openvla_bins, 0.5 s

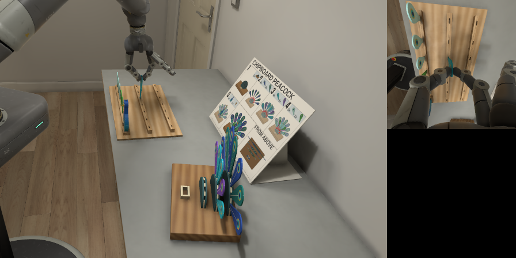R -214 -219 1374, -1 83 55, 96 -14 23, 0, tips 0 -12 176, 30 120 161, 0 11 179, -30 124 157. Base. Camera 694, 11 -84 -53

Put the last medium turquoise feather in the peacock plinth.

155 128 85 112 132 124 0 128 132 127 128 118 136 128 123 125 128 117 137 128 128 128
